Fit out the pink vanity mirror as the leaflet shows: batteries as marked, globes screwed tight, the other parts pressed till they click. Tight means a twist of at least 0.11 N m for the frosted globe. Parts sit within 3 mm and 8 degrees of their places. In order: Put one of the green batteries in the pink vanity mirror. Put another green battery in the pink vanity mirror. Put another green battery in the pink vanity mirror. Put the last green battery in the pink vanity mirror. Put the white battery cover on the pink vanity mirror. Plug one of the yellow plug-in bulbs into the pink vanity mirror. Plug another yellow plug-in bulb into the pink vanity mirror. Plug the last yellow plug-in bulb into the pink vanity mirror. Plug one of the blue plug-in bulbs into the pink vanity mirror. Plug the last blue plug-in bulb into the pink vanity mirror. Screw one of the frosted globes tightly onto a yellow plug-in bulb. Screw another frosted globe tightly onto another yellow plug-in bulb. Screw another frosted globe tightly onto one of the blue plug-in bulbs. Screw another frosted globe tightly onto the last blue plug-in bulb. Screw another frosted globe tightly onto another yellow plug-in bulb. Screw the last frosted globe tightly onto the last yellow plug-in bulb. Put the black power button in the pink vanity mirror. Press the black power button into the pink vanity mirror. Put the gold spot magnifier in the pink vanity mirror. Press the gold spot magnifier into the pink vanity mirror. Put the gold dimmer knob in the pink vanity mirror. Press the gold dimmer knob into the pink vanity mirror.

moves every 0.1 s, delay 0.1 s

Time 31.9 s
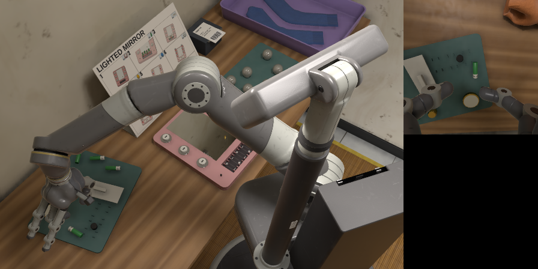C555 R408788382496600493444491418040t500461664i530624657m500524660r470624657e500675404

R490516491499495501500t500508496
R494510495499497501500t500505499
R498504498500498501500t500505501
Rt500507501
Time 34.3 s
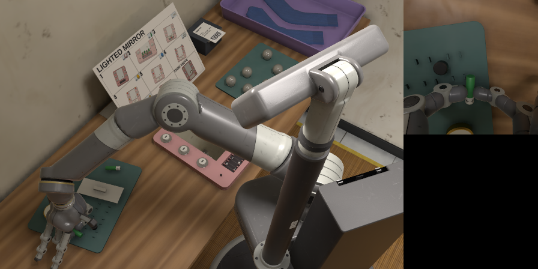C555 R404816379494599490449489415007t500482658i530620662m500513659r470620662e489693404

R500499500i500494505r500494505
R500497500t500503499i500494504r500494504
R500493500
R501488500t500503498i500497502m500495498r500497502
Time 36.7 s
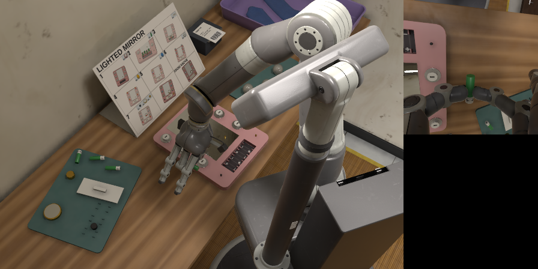C555 R497788424486597482442478422006t500483658i530605672m500513660r470605672e560644410

R555501527499501501500
R550511523499502500500
R542521520
R530527515499501499500
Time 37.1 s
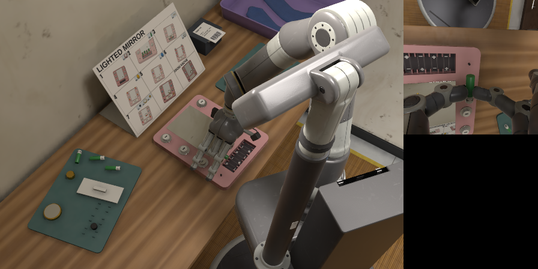C555 R520791435484597481440475424006t500483658i530605672m500513660r470605672e570642408

R519526509
R509516504
R502506501
R500500500
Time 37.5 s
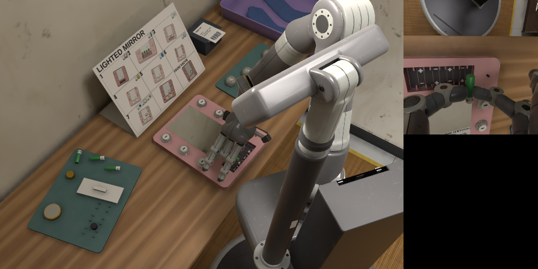C555 R527800439484597480440474425006t500484658i530605672m500513660r470605672e574647420

hold
R500500500
R500505500t500502499i500501499m500496498r500500499
R499512501t500501499r500502499
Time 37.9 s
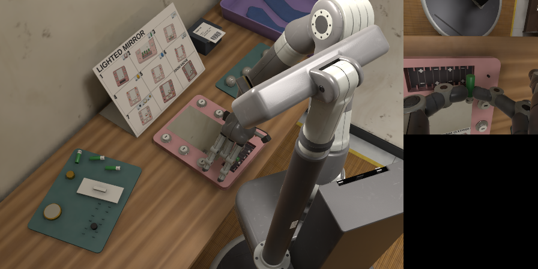C555 R527800438484597480440475424006t500484658i530605672m500513660r470605672e573647420

R499520502i500502498m500497498
R500526501499500499500r500502498
R500522500i500503498r500503497
R500515500t500501500i500503498r500504497
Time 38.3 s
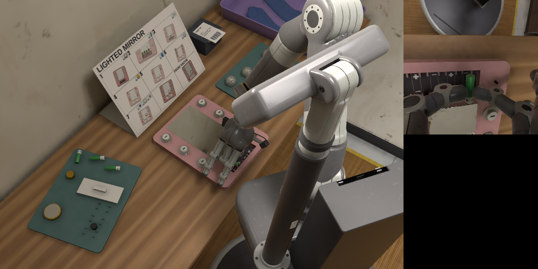C555 R527810439485597479440474425006t500483658i530606670m500512660r470606671e572652430

R500510500i500504498
R500508500i500503498
R500506500t500502499m500498499r500501499
R500505500i500501499
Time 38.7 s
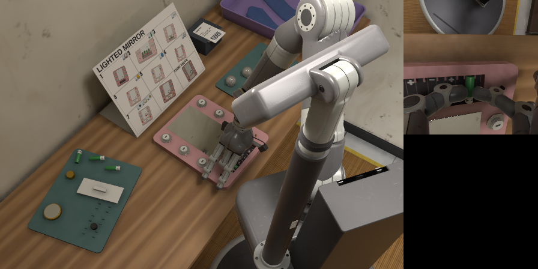C555 R527814439485597479439474425006t500483658i530610668m500512660r470611668e570656436

Rt500501500m500499500
Rt500499500i500500501m500501500r500500501
Rt500498500i500499501m500502500r500500501
Rt500496500m500503500r500499501
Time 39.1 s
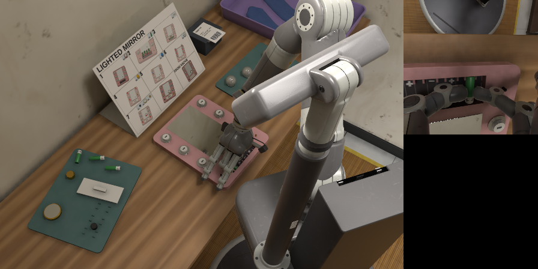C555 R527815439485597479440474425007t500483658i530612667m500513660r470612667e569656437

Rt500497500r500499500
Rt500499500
Rm500502501
Rm500502501
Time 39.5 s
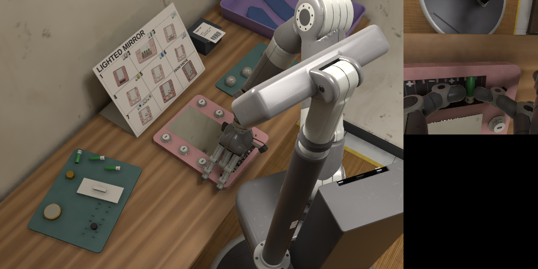C555 R527815439485597479439474425011t500480658i530610668m500514659r470611668e569656437

Rm500503501
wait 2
R500498500
R500494500
R500489500i500504497r500503498
R499484500t500497500i500509493m500504500r500508494
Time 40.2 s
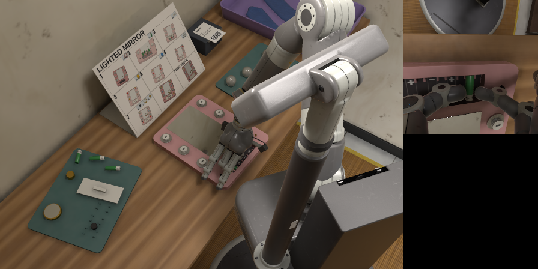C555 R527813439485597479439475425013t500480658i530610668m500517660r470611667e570656436

R494473499500504500500i500511492r500510492
R487463500500510500500i500510492r500509493
R475459499501519500500i500506495r500507495
R465461498501526499500i500503497
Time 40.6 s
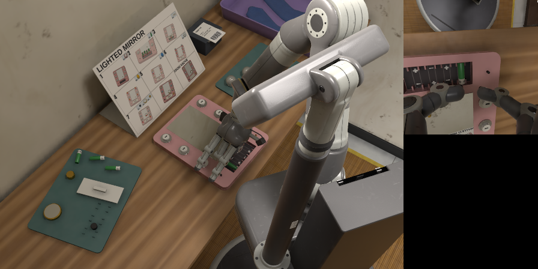C555 R523800439483597482431475432019t500478658i530621660m500520660r470621659e572648423

R460472498500528499500i500502498
R460483499500528499500
R461490499500528499500i500501499
R463494499501526499500r500500499
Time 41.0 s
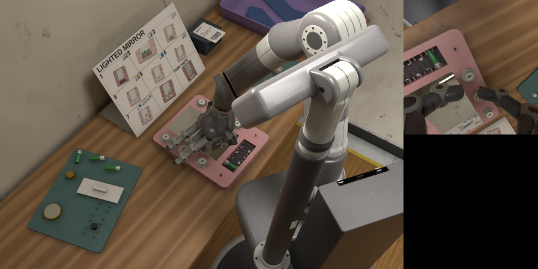C555 R506789438480598491408478466020t500477658i530624657m500521660r470624657e565642407

R464498498501525500500
R466500498500524500500r500501499
R466500499500524499500
R465500499500525499500
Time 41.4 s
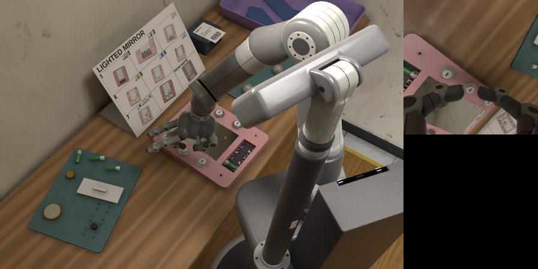C555 R490788438480598500402480503020t500477658i530624657m500521660r470625656e557643406

R465500499500525499500
R465500499501525499500
R462500498500527499500
R461499498500528499500
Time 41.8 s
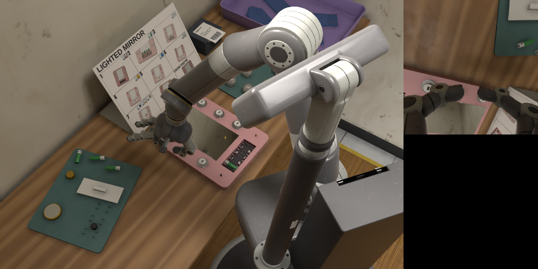C555 R474788438484598507410482541020t500477658i530624657m500521660r470625657e545645405

R456499499500532498500
R449500499499537498500
R443501499499540499500
R442500499499541499500
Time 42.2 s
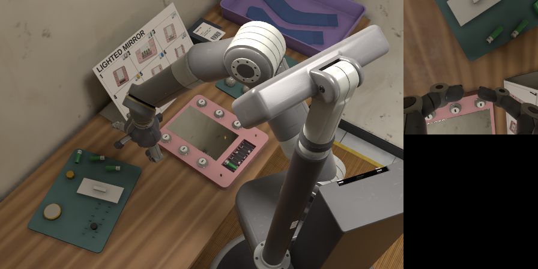C555 R453788437492599511443486581020t500477658i530624657m500521660r470625657e529651402

R447499499499538499500
R454500499499533500500
R465507500499525501500
R476519500499516501500
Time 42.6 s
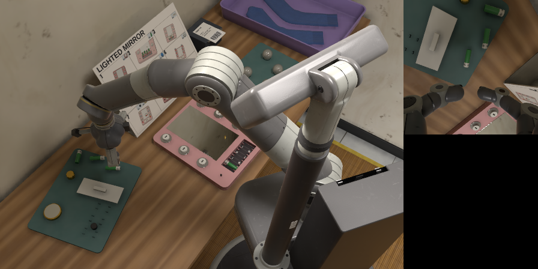C555 R431789437500599511494489599020t500477658i530624657m500521660r470625657e509664398

R487521500500509501500
R495511500
R500501500500500501500
hold
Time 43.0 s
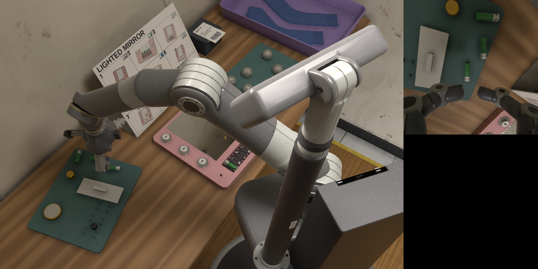C555 R426795437501599511506489599020t500477658i530624657m500521660r470625657e502671398

hold
R501506501
R501512500500499500500
R501521500500498500500
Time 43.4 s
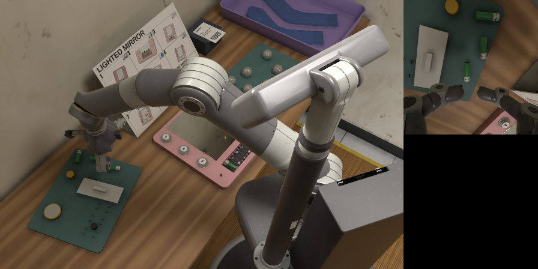C555 R427797437501599510506490599020t500477658i530624657m500521660r470625657e502672399

R500528500
R500531501500499501500
R501531501500499501500
R501524500
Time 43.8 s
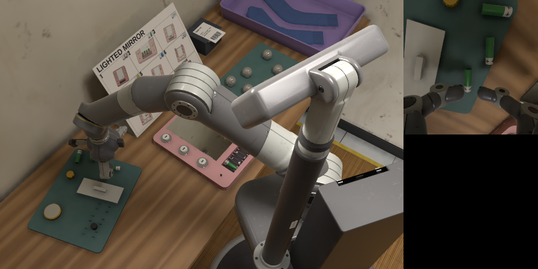C555 R427809437501599510503490599020t500477658i530624657m500521660r470625657e498677400

R500516500t500504500m500496500
R500510500t500505500m500495500
R501506500t500505500m500495500
Rt500504500m500495500
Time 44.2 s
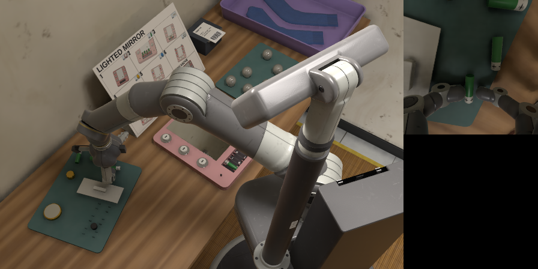C555 R427816437500599510503490599013t500480658i530624657m500517660r470625657e495681401

R500501500t500503500m500495500
R500500500t500503500m500495500
Rt500500499m500499499r500499501
Rt500501498i500496504m500496497r500495505
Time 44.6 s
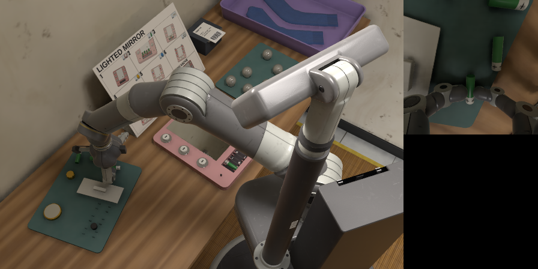C555 R427816437500599510503490599007t500483659i530624657m500514661r470625657e495682401

Ri500493506r500493506
Rt500503498i500493506m500495498r500493506
R500497500i500492506r500492506
R500493500i500492506r500492506
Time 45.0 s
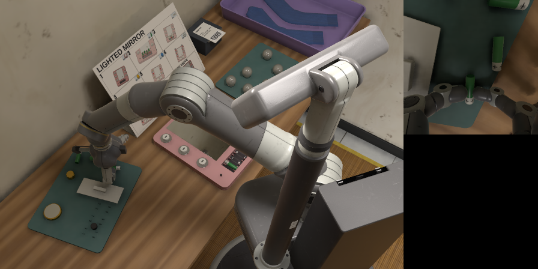C555 R427816437500599510503490599007t500483657i530618662m500513659r470618663e495682401

R500489500i500492506r500492506
R501483500i500492505r500492505
R507472501500501500500i500492505
R515461501500502500500
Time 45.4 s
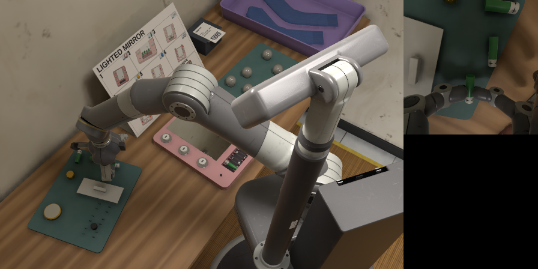C555 R427810437500599510503490599006t500483658i530608669m500513660r470608670e497679401

R527456502500504500500i500494503r500495503
R539458503499507499500
R550468504499509499500i500496502r500495503
R557480504499510499500
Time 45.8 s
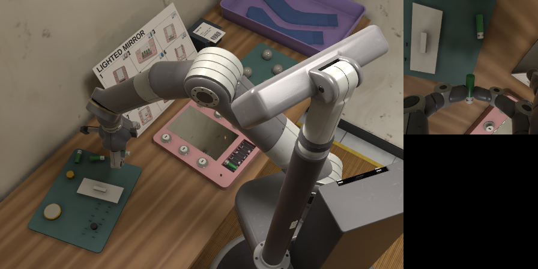C555 R441792438500599510511490599006t500483658i530601673m500513660r470603673e509664398

R560490504498511499500
R561497505498511499500
R561500505499510500500
R560500504499510500500
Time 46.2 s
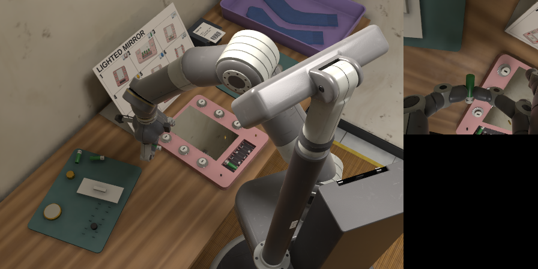C555 R467788440501600508527492596006t500483658i530600674m500513660r470601674e525652396

R560500504499511499500
R560500505499511499500
R560500505499511499500
R560500504499510500500
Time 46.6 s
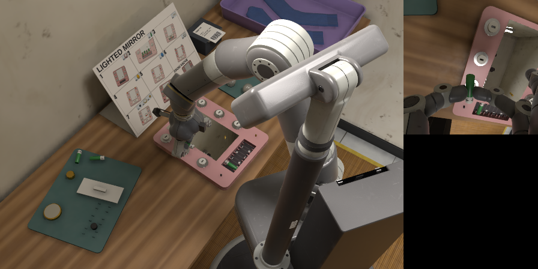C555 R494788442502600507542493590006t500483658i530600674m500513660r470601674e540645395

R560500504499510500500
R559502504499510499500
R552512504499509499500
R543522503499508499500
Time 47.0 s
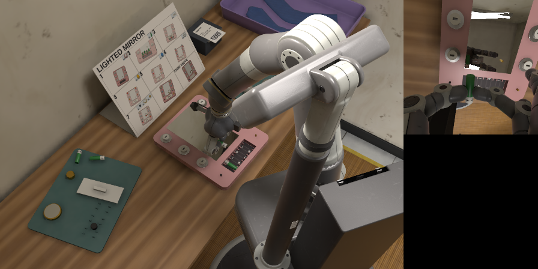C555 R520789444502600505556495583006t500483658i530600674m500513660r470601674e553641394

R530527503499506499500
R519525502500503500500
R510515501
hold
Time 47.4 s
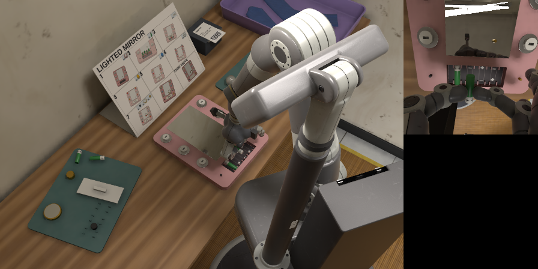C555 R532800445502600503562496579006t500483658i530600674m500513660r470601674e550643401

R500500499
hold
R500501500500501499500
R500505500500501500500t500502499i500502499r500501499
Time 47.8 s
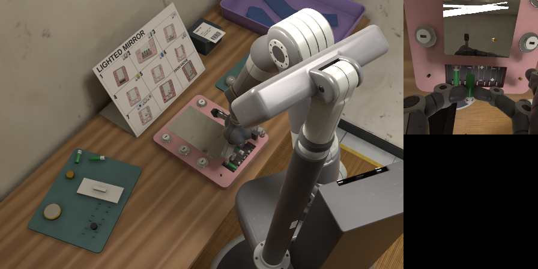C555 R532800445502600504562496579006t500483658i530600674m500513660r470601674e549643401

R500510500i500504498m500497499r500503498
R500517500i500505497r500505497
R500522500501500501500t500502500i500506497r500505497
R500519500i500505497r500505497
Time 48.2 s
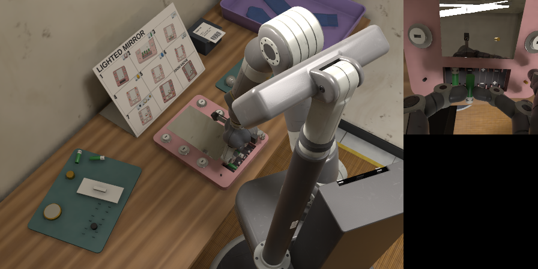C555 R532806445502600504562496578006t500483658i530604672m500513660r470604672e546645405

R500514499i500505497r500505497
R500510500
R500508500i500503498r500503498
R500506500m500498499r500503498
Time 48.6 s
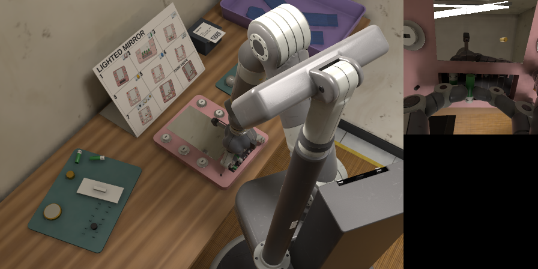C555 R532812445502600505562495578006t500483658i530609669m500513660r470610668e541649412

R500505500t500501499r500501499
Ri500499500m500499500r500499501
Rt500499500i500498501m500501500
R501502500t500497500m500502500
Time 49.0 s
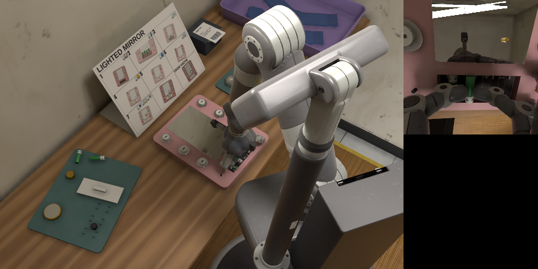C555 R532814445503600506562493578006t500483658i530611667m500513660r470612667e539650413

Rt500496500m500503500
Rt500498500m500503500
Rr500498501
Ri500498502
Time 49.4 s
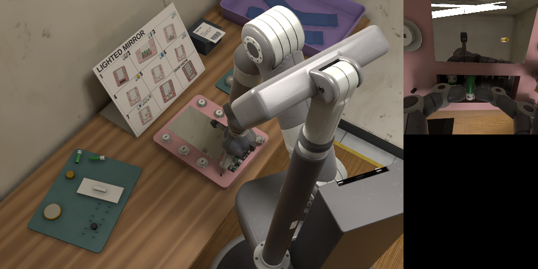C555 R532814445503600507562493578012t500480658i530611667m500515660r470611667e538650412

Rr500497502
hold
hold
Rr500496502
